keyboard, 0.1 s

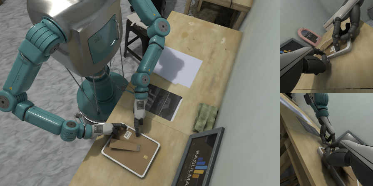R -123 944 300, 42 91 5, 90 -42 9, 0, tips 33 78 94, 32 103 123, 6 40 64. L -10 946 346, 1 95 -30, -6 30 95, 0, tips 32 -78 94, 27 -115 119, 6 -40 64. Camera 942, 0 88 48, 100 1 0

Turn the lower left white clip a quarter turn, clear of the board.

R> d2 w1 index -1 1 0
